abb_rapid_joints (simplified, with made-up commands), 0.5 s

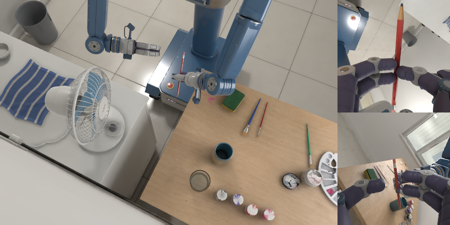R joints 133 -2 101 70 -93 -118, 456 3 294, -35 92 -16, 48 32 82, 24, tips 0 -21 129, 12 20 130, -12 20 131. L joints 142 8 101 40 -66 86, 492 105 235, -22 -69 -69, 51 -69 52, 0, tips 0 13 129, 12 -4 131, -12 -4 130. Torso joints 687. Camera 967 324 1196, -31 -19 -93, -44 90 -3
T_ROB_R: MoveAbsJ [132.8,-2.3,101.3,69.6,-93.0,-117.6], v10, fine, tool0;
T_ROB_R: g_MoveTo 23.6;
T_ROB_R: Set_thumb [0.0,-20.7,129.2];
T_ROB_R: Set_index [11.5,20.3,130.4];
T_ROB_R: Set_middle [-11.5,19.6,130.9];
T_ROB_L: MoveAbsJ [141.6,8.1,101.1,39.9,-65.5,86.4], v10, fine, tool0;
T_ROB_L: g_MoveTo 0.0;
T_ROB_L: Set_thumb [0.0,12.6,129.2];
T_ROB_L: Set_index [11.5,-4.1,130.8];
T_ROB_L: Set_middle [-11.5,-4.4,130.5];
Set_torso [686.6];

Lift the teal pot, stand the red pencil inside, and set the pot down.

T_ROB_R: g_MoveTo 23.8;
T_ROB_R: Set_thumb [0.0,-20.6,129.2];
T_ROB_R: Set_index [11.5,20.1,130.8];
T_ROB_R: Set_middle [-11.5,19.9,131.0];
T_ROB_L: MoveAbsJ [141.9,2.8,103.1,49.9,-68.8,84.4], v100, fine, tool0;
T_ROB_L: Set_thumb [0.0,2.6,122.2];
T_ROB_L: Set_index [11.5,5.7,124.8];
T_ROB_L: Set_middle [-11.5,3.5,125.5];
